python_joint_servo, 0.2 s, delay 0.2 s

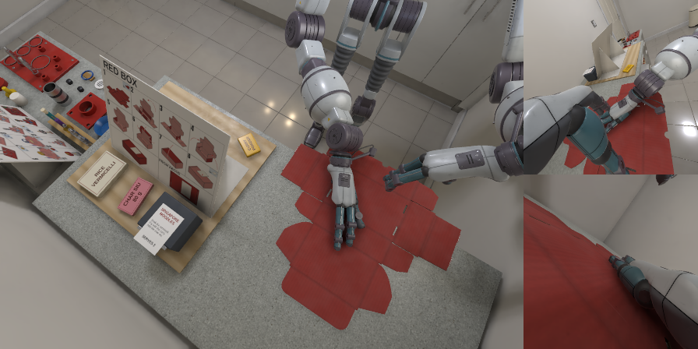R joints 28 6 -40 80 -16 -37 35, 743 98 784, 43 9 -90, 86 28 43, 35, tips 71 129 91, 39 178 115, 6 191 124. L joints 36 26 -8 100 61 -96 -40, 650 223 1015, 0 -2 -100, -43 90 -2, 119, tips 21 14 152, 30 -130 154, 6 -130 154. Torso joints 568. Base. Camera 1010 -28 1620, -33 -17 -93, -41 91 -2
right.servo_j([0.485, 0.098, -0.691, 1.405, -0.276, -0.653, 0.614])
right.gripper.move(0.035)
right.move_thumb(0.071, 0.129, 0.091)
right.move_index(0.039, 0.178, 0.115)
right.move_middle(0.006, 0.191, 0.124)
left.servo_j([0.620, 0.451, -0.143, 1.745, 1.068, -1.682, -0.701])
left.gripper.move(0.119)
left.move_thumb(0.021, 0.014, 0.152)
left.move_index(0.030, -0.130, 0.154)
left.move_middle(0.006, -0.130, 0.154)
torso.move(0.568)
base.move(0.000, 0.000, 0.000)

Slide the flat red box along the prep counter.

right.servo_j([0.452, 0.104, -0.701, 1.437, -0.324, -0.664, 0.608])
right.gripper.move(0.039)
right.move_thumb(0.079, 0.123, 0.095)
right.move_index(0.038, 0.177, 0.119)
right.move_middle(0.006, 0.187, 0.128)
left.servo_j([0.629, 0.451, -0.142, 1.747, 1.069, -1.684, -0.700])
left.move_thumb(0.021, 0.013, 0.152)
torso.move(0.566)
